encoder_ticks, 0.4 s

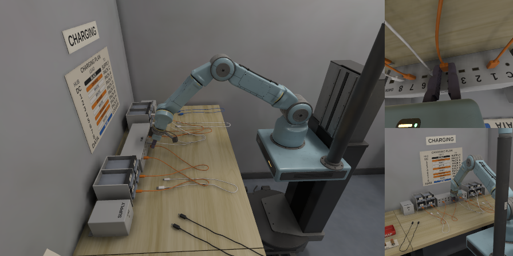R joints 3 55 5 81 -16 26 1, 741 2 55, 38 0 -93, -1 100 0, 14. Torso joints 527. Base. Camera 555 872 707, -1 -84 -54, -100 3 -2
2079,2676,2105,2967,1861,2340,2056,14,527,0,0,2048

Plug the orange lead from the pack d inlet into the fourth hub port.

2079,2687,2107,2942,1858,2357,2049,0,527,0,0,2048
